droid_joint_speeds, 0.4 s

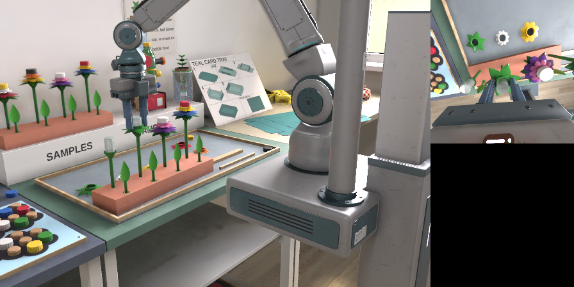R joints -2 26 35 108 -18 53 50, 466 230 978, -1 -1 -100, -7 -100 1, 33. Torso joints 509. Base. Camera -443 908 1267, 65 -70 -30, -74 -68 -1

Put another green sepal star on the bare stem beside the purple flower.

[-0.01, 0.02, -0.01, 0.01, -0.02, -0.03, 0.01, 0.72, 0.000, 0.000, 0.000, 0.000]
